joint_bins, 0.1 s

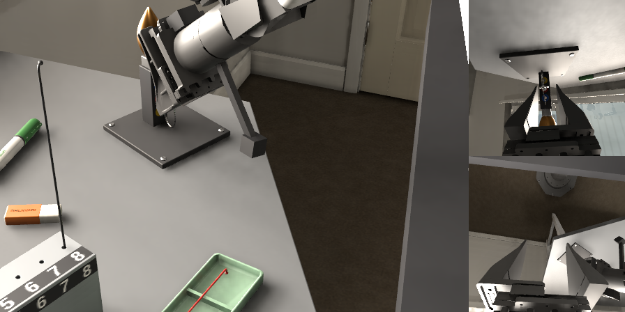R joints 33 16 84 79 90 34, 310 -107 188, 3 2 -100, 1 100 2, 75. L joints 28 21 121 -13 89 -1, 474 72 59, 67 -39 -64, 50 86 0, 35. Camera 200 814 518, 21 -80 -56, -96 -26 2

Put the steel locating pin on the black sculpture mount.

128 128 128 128 128 128 255 128 129 127 127 128 128 119
